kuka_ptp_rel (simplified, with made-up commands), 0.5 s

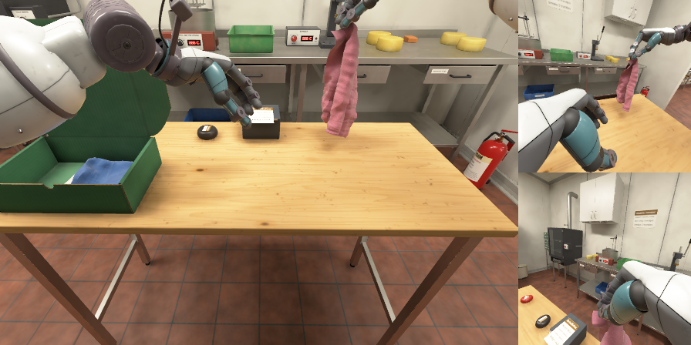R joints 133 43 -74 66 109 -54 9, 979 -210 337, 10 56 -82, 91 28 30, 0, tips 21 51 153, 30 61 154, 3 60 154. L joints 117 49 -67 111 80 -56 66, 758 23 195, -10 -63 -77, -98 18 -1, 56, tips 22 -20 153, 30 -96 155, 6 -96 154. Torso joints 289. Base. Head 0 37. Camera 262 0 412, 80 0 -61, 0 -100 0

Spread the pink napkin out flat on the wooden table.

R: PTP_REL {A1 -2.27, A2 1.83, A3 -0.83, A4 2.72, A5 -2.51, A6 2.38, A7 -0.44}
L: PTP_REL {A1 3.16, A2 -0.32, A3 -1.35, A4 0.09, A5 0.02, A6 -6.62, A7 -5.08}
